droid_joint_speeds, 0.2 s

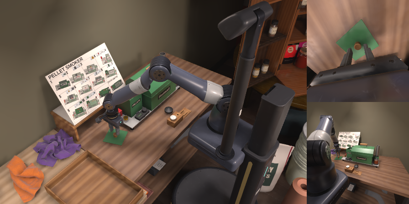R joints -39 68 57 0 55 -57, 514 370 55, 0 0 -100, 99 11 0, 37. Torso joints 580. Base. Camera -446 1014 1278, 53 -53 -66, -71 -70 -1

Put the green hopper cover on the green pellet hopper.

[-0.01, 0.14, -0.10, -0.01, 0.01, 0.02, 0.67, 0.000, 0.000, 0.000, 0.00]
